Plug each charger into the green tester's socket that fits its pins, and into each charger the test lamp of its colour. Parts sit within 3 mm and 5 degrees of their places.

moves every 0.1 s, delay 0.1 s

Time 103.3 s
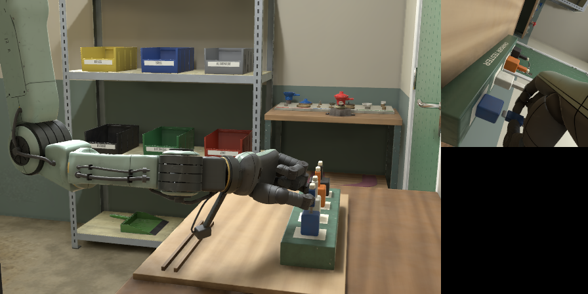C511 R541566482596524483520491598004t522539628i525570631m508554576r486551567e409548507

R500506500
hold
R500504500500500501500
hold
hold
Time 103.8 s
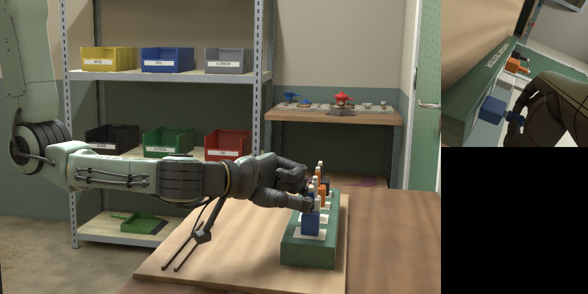C511 R541567482596523483520490598004t522539628i525570631m508554576r486551567e409548507

R500501501
R500499501
R501497500
R501495500
hold
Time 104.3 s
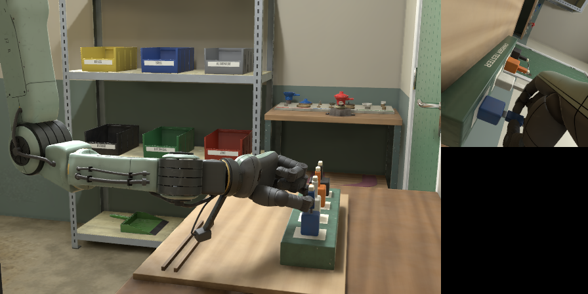C511 R541566482596524483520490598004t523539628i525570631m508554576r486551567e409548507

hold
hold
R500500500499500501500
R500500499498500503500
R500501499498500503500
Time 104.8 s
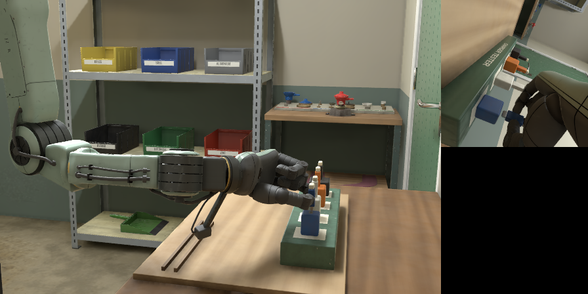C511 R541565482595525483520491598004t523539628i525570631m508554576r486551567e409548507

R500503500498500502500
R500505500
R500505500
R500503500
hold
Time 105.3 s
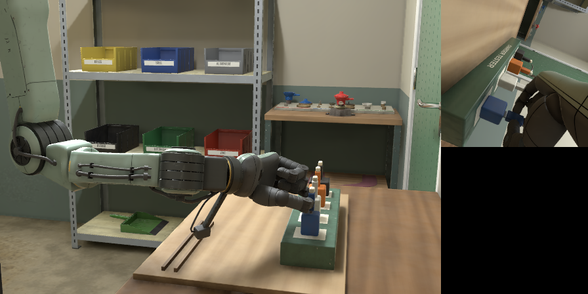C511 R541567482595527483520494598004t522539628i525570631m508554576r486551567e410548507

hold
hold
R500502500t503511496i502488493
R500503500t503512495
R499505500t503513495i502486492
R499506501
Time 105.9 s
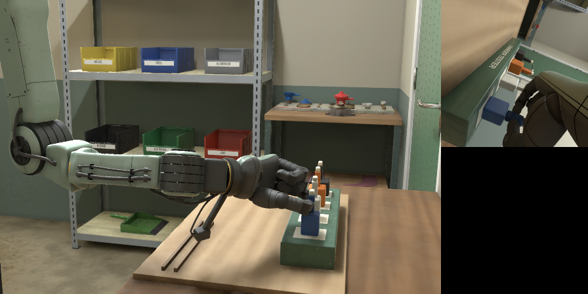C511 R541568482595527483520494598004t523539628i525570631m508554576r486551567e410548507

hold
hold
R500502500t502510496i502489494
R500500500t501503499i501496498
Rt500499500i500501500
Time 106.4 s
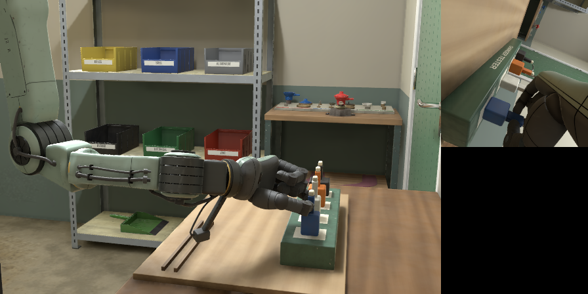C511 R541569482595527483520494598004t522539628i524570631m508554576r486551567e410548507

hold
Rt500499500i500501500
Rt500499500i500501500
Rt501497500i500503499
Rt501492502i499508499m500499504r500499504
Rt500493500m500498508r500498506
Rt500498500i499505500m500498509r500499506
